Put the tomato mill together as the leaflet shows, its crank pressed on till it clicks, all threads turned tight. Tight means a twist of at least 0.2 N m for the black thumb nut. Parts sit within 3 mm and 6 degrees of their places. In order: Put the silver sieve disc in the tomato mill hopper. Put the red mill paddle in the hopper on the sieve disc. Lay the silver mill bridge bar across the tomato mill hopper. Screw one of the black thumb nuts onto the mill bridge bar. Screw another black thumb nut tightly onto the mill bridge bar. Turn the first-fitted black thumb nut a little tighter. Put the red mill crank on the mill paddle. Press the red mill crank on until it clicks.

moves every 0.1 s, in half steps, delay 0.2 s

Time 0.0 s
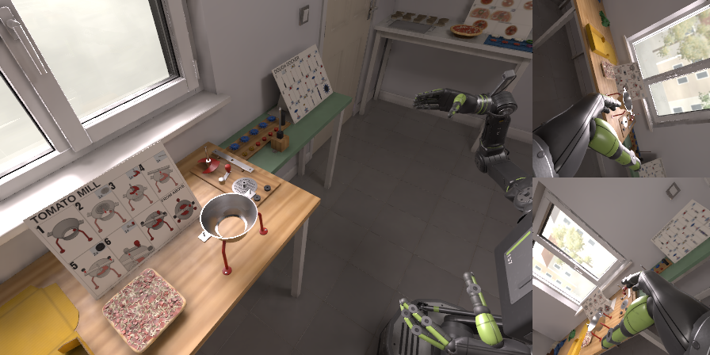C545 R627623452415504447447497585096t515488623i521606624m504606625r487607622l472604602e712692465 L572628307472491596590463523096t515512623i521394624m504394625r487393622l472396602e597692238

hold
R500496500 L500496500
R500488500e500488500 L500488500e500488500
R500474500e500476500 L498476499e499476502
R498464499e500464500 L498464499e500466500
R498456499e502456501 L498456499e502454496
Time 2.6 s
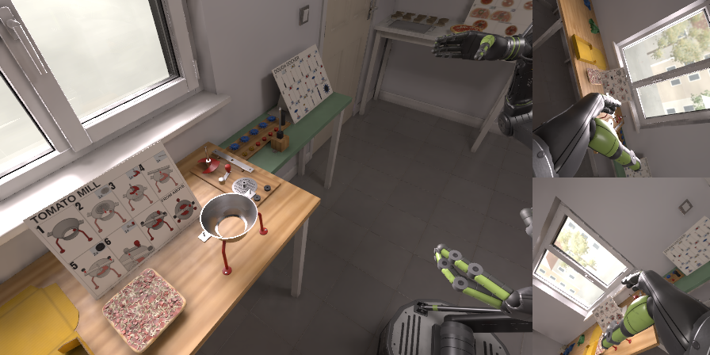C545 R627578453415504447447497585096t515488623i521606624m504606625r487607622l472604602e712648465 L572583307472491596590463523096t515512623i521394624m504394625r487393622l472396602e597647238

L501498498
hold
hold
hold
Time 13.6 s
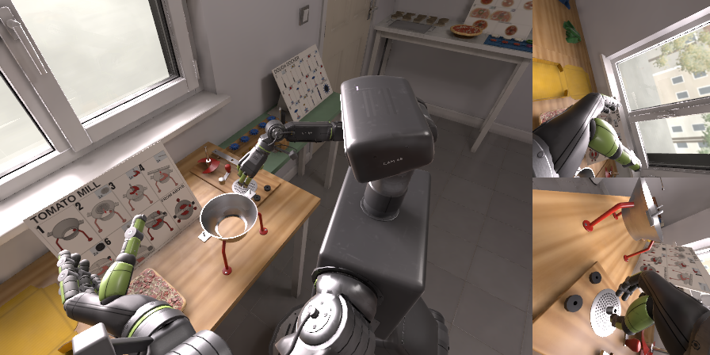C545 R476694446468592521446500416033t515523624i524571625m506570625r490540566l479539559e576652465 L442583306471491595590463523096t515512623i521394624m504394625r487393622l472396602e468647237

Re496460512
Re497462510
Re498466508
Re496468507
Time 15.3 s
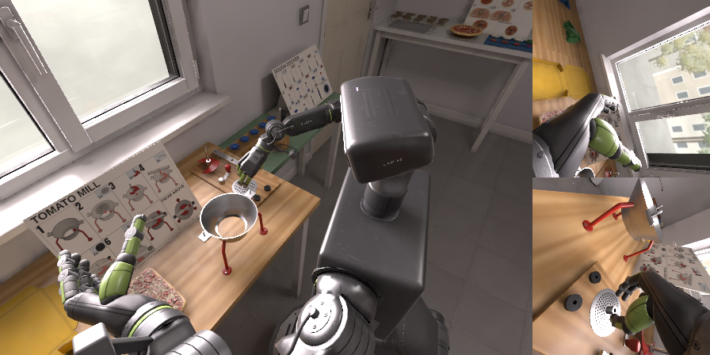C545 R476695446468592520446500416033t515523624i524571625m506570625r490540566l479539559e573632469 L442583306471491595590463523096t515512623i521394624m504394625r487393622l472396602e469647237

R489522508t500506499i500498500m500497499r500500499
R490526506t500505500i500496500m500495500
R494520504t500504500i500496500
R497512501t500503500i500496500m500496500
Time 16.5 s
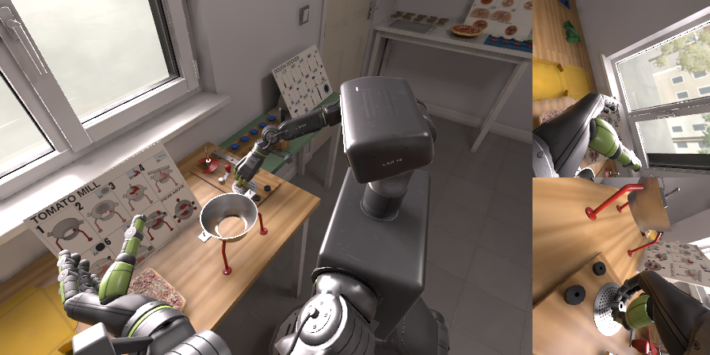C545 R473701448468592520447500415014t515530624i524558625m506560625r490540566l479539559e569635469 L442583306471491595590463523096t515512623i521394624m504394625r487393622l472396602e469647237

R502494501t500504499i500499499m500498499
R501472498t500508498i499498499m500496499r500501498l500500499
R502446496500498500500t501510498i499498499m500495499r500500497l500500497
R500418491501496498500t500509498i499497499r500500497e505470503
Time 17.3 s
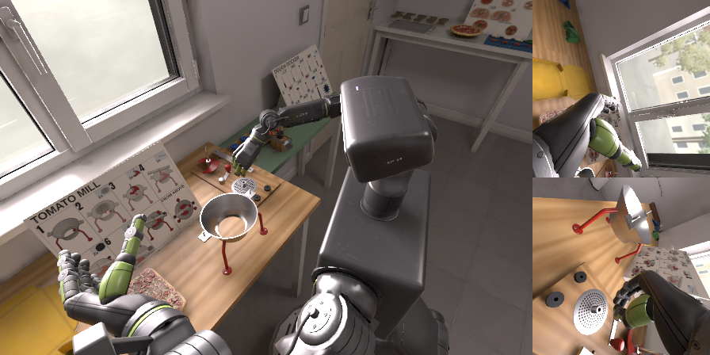C545 R472676443468593519451501413000t516542622i523552624m506553623r490540561l479539555e570628470 L442583306471491595590463523096t515512623i521394624m504394625r487393622l472396602e469647237

R494414432498492499500i501498501m500498502
R494426419501494498500t500503501l500500501
R492438409501494498500t500505500m500498500
R491456402500492500500t501507498i499496498m500496498r500500499l500500499e445474495
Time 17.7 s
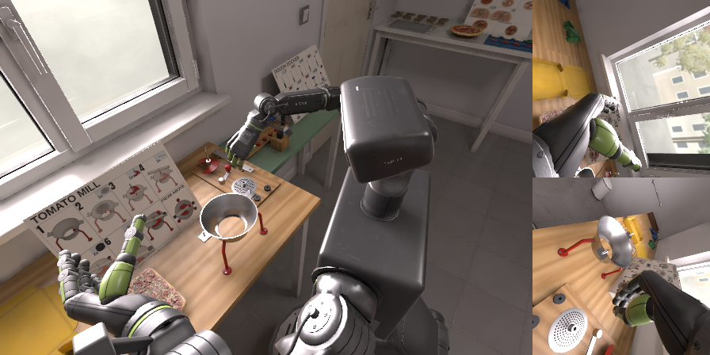C545 R471659427468593517455501411000t515540625i524551626m506551626r490540566l479539560e564623470 L442583306471491595590463523096t515512623i521394624m504394625r487393622l472396602e469647237

R490472394498492499500t501512496i498494498m500494497r500500497l500500497
R491494393498492499500t501512496i498494498l501500497
R492514395500492500500t500503499i499498499m500498499r500500497l501501497
R494542405500492500500t500502499i500499499m499499499r500500497l501501498
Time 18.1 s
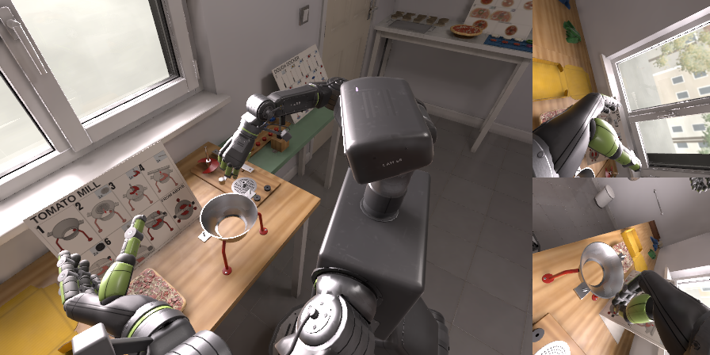C545 R469655407468594515460501408000t515543624i524550626m507550625r490540563l479539557e550619468 L442583306471491595590463524096t515512623i521394624m504394625r487393622l472396602e469647237

R494564419498492499500r500501498l500501498
R497578443498494499500t501504499m500498499e455528487
R499580466499496502500i499498499e473528491
R502566483499496502500e486528497
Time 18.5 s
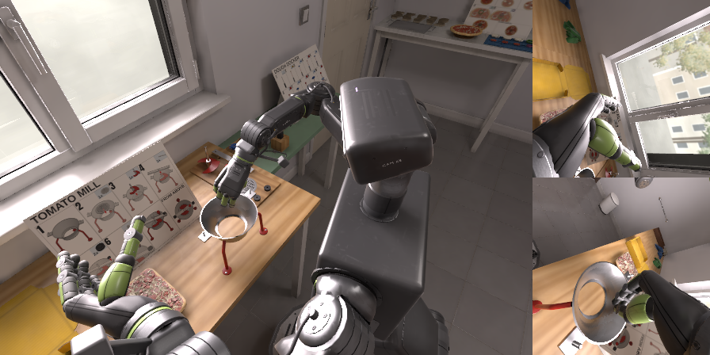C545 R467668389469594514465502406000t515542624i524550625m506550625r490541561l479541555e537622464 L442583306471491595590463523096t515512623i521394624m504394625r487393622l472396602e469647237

R504546496
R504522502
hold
hold
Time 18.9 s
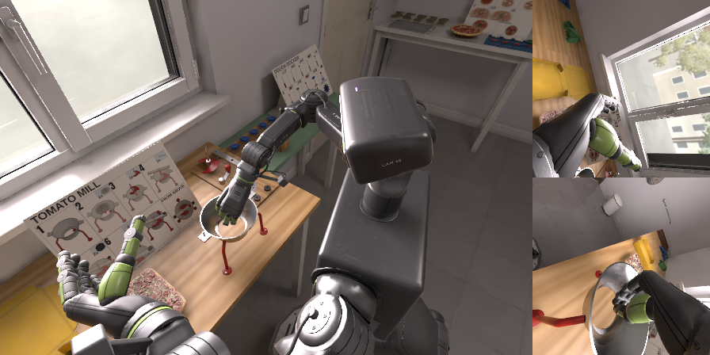C545 R468679387468594513467502406000t515542624i524551625m507550625r490541561l479541555e535627463 L442583306471491595590463523096t515512623i521394624m504394625r487393622l472396602e469647237

hold
R502476501t500502499i500499500m499500499l500500501
R504452506t500493500i501508501m500508500r500500502l500500502
R511436528t500484500i501516500m500517500l500500502
R520432555t500482500i501519500m500518500
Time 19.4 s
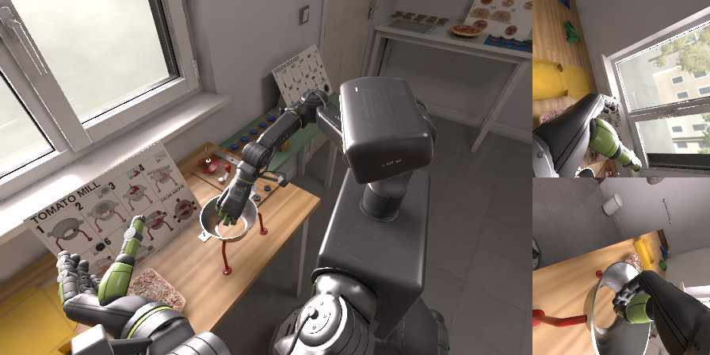C545 R467674387468594513467501406000t515541624i524552626m506553625r490541561l479541556e535625463 L442583306471491595590463523096t515512623i521394624m504394625r487393622l472396602e469647237

R526442578499502502500i499513500m500512500r499500502l500500502
R529460590t500494500
R528482597r500500502
R524500599500500500500r500500502l500499501
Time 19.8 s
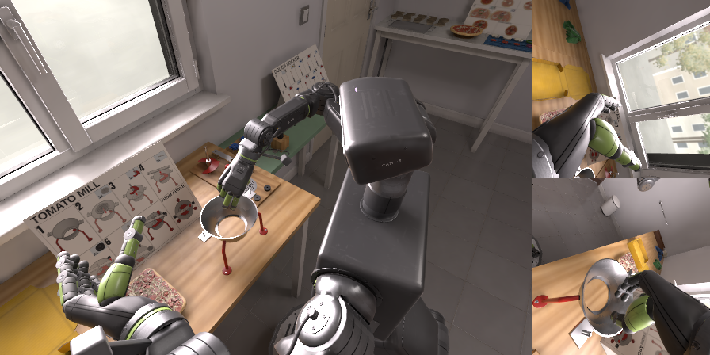C545 R471663400467593513466501406031t515524624i524570626m506570625r490541564l478540558e551622468 L442583306471491595590463523096t515512623i521394624m504394625r487393622l472396602e469647237

R522518598
R521530596501500503500
R518544589l501499501e553510502
R514556583
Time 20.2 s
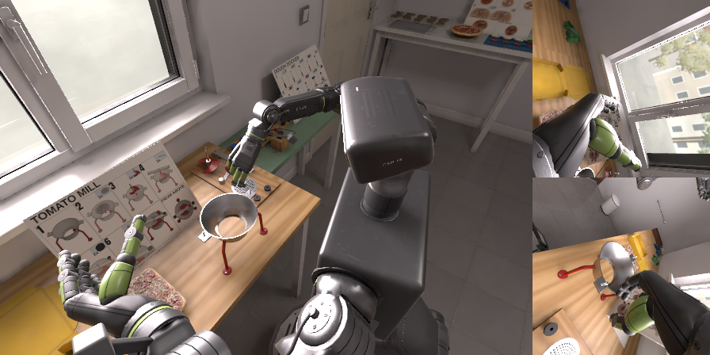C545 R476664422466593512466500406033t515523624i523571626m506571625r490541566l478540559e567625470 L442583306471491595590463523096t515512623i521394624m504394625r487393622l472396602e469647237

R509566576499500502500
R504572569
R497574555
R494570539502500501500
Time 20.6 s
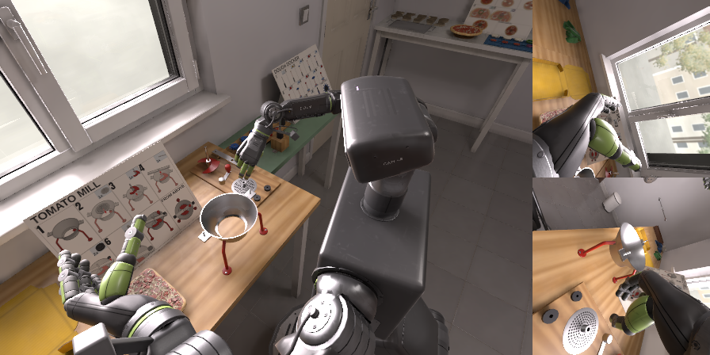C545 R478677440465593512466499406033t515523624i523571626m506571625r490541566l479539560e573628470 L442583306471491595590463523096t515512623i521394624m504394625r487393622l472396602e469647237

R491554522
R490536511
R496516503
hold
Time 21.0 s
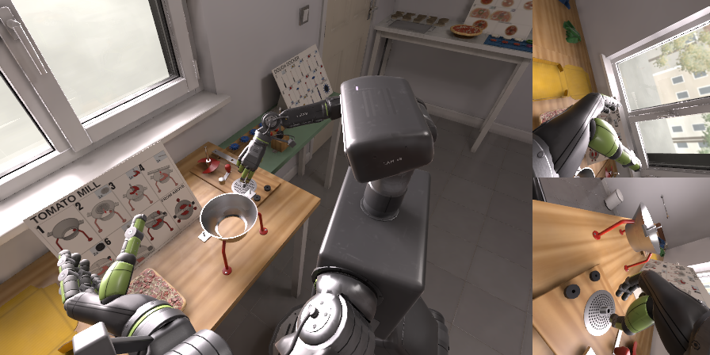C545 R476691448464593512466499406033t515523624i523571626m506571625r490541566l479539560e570632469 L442583306471491595590463523096t515512623i521394624m504394625r487393622l472396602e469647237

R503498499
hold
R500500500
R496510500
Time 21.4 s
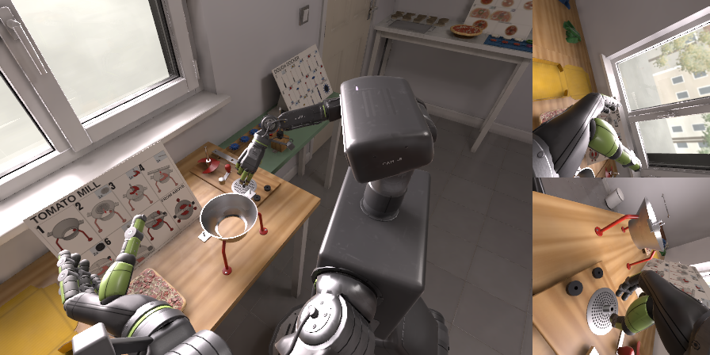C545 R475693448464593512466499406033t515523624i523571626m506571625r490541566l479539560e570632469 L442583306471491595590463523096t515512623i521394624m504394625r487393622l472396602e469647237

R493524501i500499500
R490530502t500505499i500497499m500498499l500500499
R489530504t500505500i500494500m500496500
R492522503
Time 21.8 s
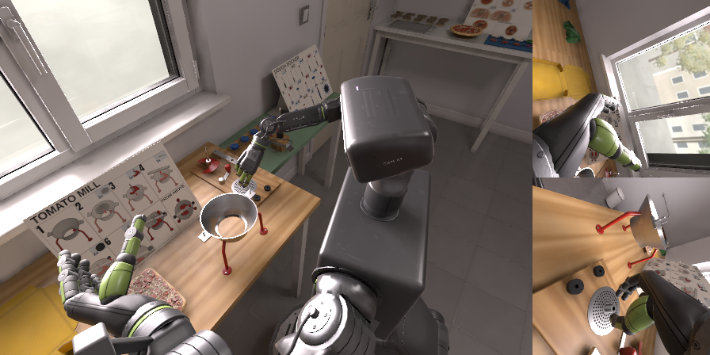C545 R474696448464593512466499406033t515523624i523570626m506571625r490541566l479539560e568634469 L442583306471491595590463523096t515512623i521394624m504394625r487393622l472396602e469647237

R497512501t500503500i500496500m500496500
R500504500t500504500i500494500m500496500
Rm500496500
Rt500503500i500495500m500496500
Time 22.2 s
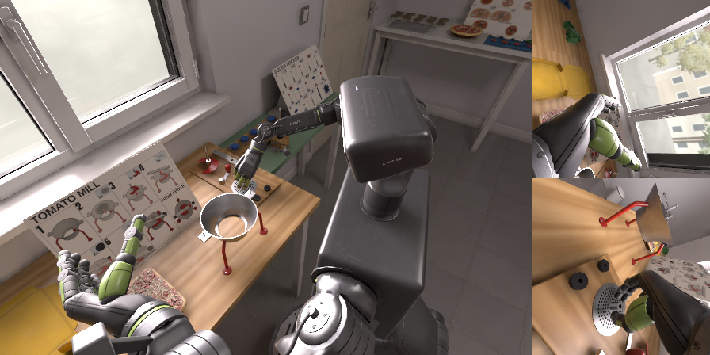C545 R472701449464593512466499406020t515529624i523563625m506565625r490541566l479539559e566636469 L442583306471491595590463523096t515512623i521394624m504394625r487393622l472396602e469647237

Rt500503500i500494499m500496500l500500501
Rt500504500i500494500m500496500
Rt500499500i500499500m500496500
Ri500501500m500498500
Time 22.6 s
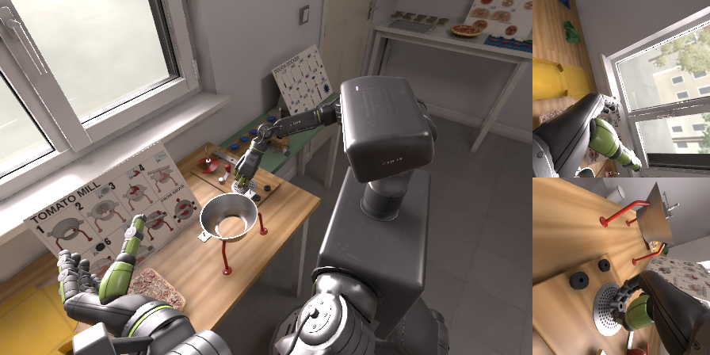C545 R472701449464593512466499406013t515531624i524557625m506561625r490541566l478539560e566636469 L442583306471491595590463523096t515512623i521394624m504394625r487393622l472396602e469647237

Rt500508498i499496498m500498499r500500499l501500499
Rt501516496i499492498m499496498r500500497l501500497
Rt501512497i499494498m500497498
Rt501512497i499494498m500495498r500500497l501500497
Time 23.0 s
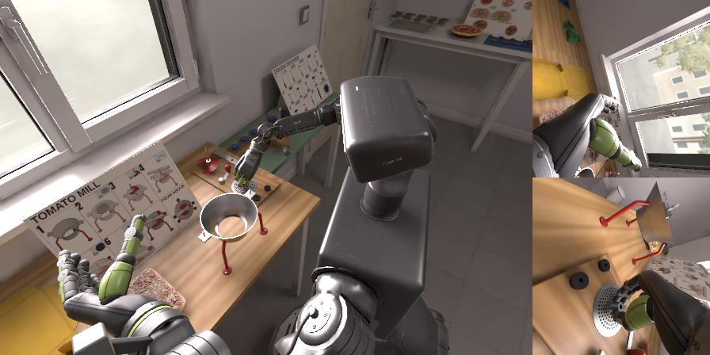C545 R472701449464593512466499406010t515533624i524556626m506559625r490541564l479539558e566636469 L442583306471491595590463523096t515512623i521394624m504394625r487393622l472396602e469647237

Rt501512496m500494497r500500497l501501497
R503494499
R503476499r500500497l500500498
R501452498i498494498l500500498
R502426492r500501497l500500498
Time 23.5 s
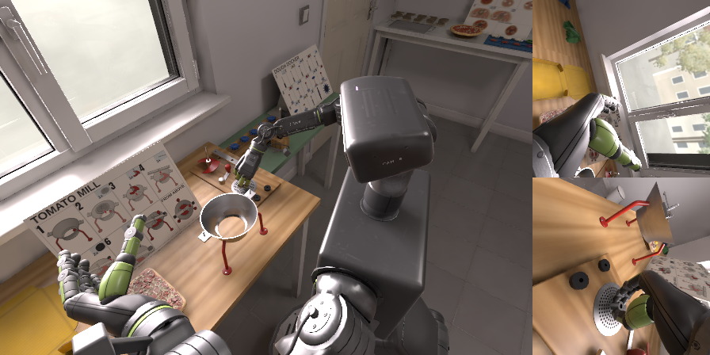C545 R472699449464593512466499406009t515533624i524556625m506559625r490540560l479540554e566635469 L442583306471491595590463523096t515512623i521394624m504394625r487393622l472396602e469647237

R500408487t502513496i498493497l500501498
R499402475t502515495i498492497m499493497r500501498e505468503
R497404465t502517495i498491497r500501498l500501499e495468502
R498408454t502518494m500492496l500501499
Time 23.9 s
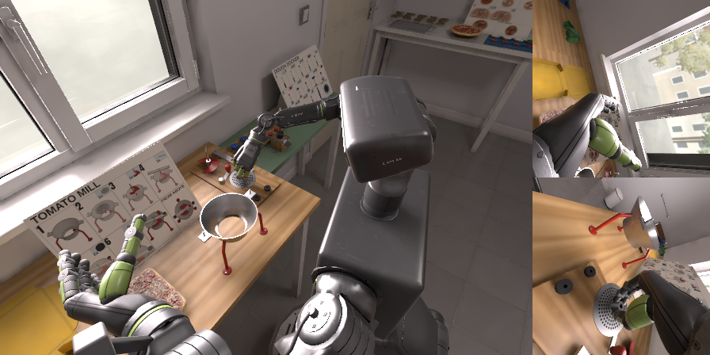C545 R472684447464592512466499406009t515533624i524556625m506559625r490541558l479540552e568629470 L442583306471491595590463523096t515512623i521394624m504394625r487393622l472396602e469647237

R496414445t502517494i498490496r499501499
R496424433501500498500r499501499
R494434423
R494446414
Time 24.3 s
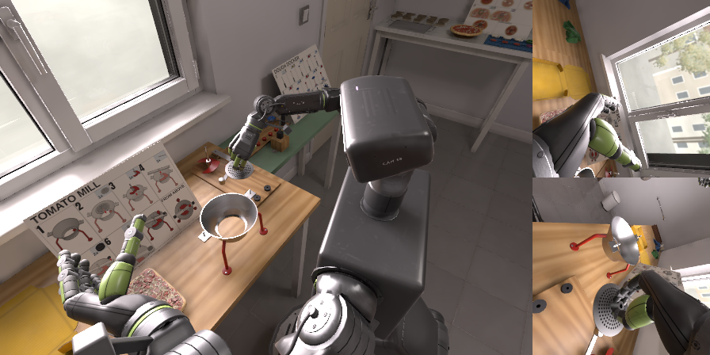C545 R471663434465593513466500406009t515533624i523555625m507559625r490542556l478541551e565624470 L442583306471491595590463523096t515512623i521394624m504394625r487393622l472396602e469647237

R495458408
R495474403
R494488401e445478490
R495508403498500499500e442478487
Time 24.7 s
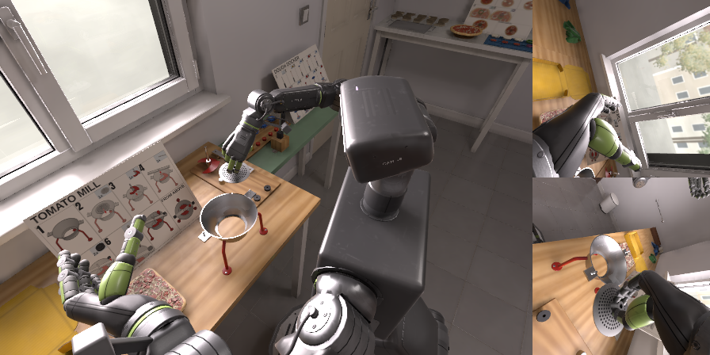C545 R469654414465593513466500406009t515533624i523555625m507559625r489543556l478541551e555620469 L442583306471491595590463523096t515512623i521394624m504394625r487393622l472396602e469647237

R496528406e438492485
R497550418
R496566433
R498574454
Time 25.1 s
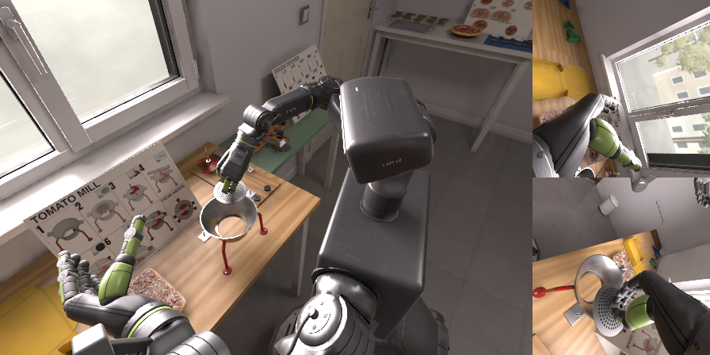C545 R468661394466593513466500406009t515533624i523555625m507559625r489543556l478541551e542618465 L442583306471491595590463523096t515512623i521394624m504394625r487393622l472396602e469647237

R502570474
R504554488
R504538497500500500500e496512498
R504518502e498504499
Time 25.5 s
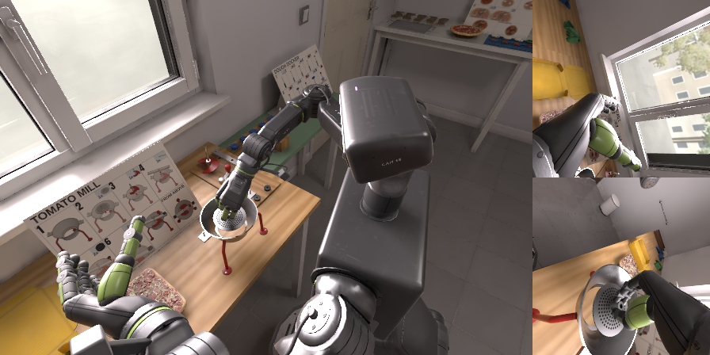C545 R468675387466593513466500406009t515533624i523555625m507559625r489543556l478541551e536625463 L442583306471491595590463523096t515512623i521394624m504394625r487393622l472396602e469647237

R502504501
hold
hold
hold
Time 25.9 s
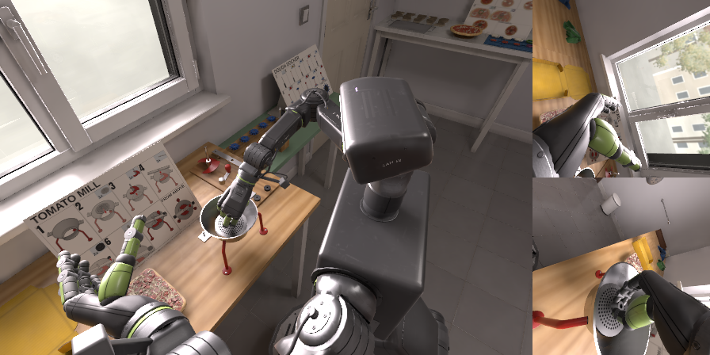C545 R468679387466593513466501406009t515533624i523555625m507559625r489543556l478541551e535626463 L442583306471491595590463523096t515512623i521394624m504394625r487393622l472396602e469647237

hold
R502500501
R502504501
R504506502
R504508500
R504508500
